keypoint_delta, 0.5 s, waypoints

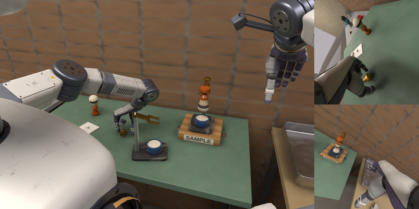R 283 239 526, 0 100 0, 49 0 87, 96, tips 15 -12 123, 21 106 124, 4 106 125, -13 107 122, -28 104 102. L -146 564 826, -9 97 -23, 93 0 -36, 33, tips 15 -11 124, 15 -74 125, 6 -43 74, -10 -40 66, -22 -39 60. Base. Camera 584, 0 47 88, 100 1 0

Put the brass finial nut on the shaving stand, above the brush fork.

R500500500t500500500 L500501499490500504510500497t500490500i500502500m500500501r500500501l500500500 B500500500
